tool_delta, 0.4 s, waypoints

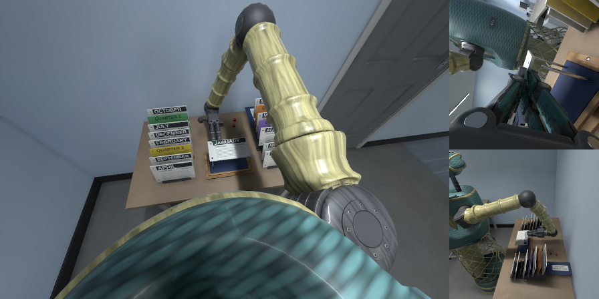R -40 594 492, 16 6 -99, -2 100 5, 4. Base. Head -30 54. Camera 1476, 0 81 59, 100 0 0

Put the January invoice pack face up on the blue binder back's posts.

R500533500500500502496 B500500500 E500500
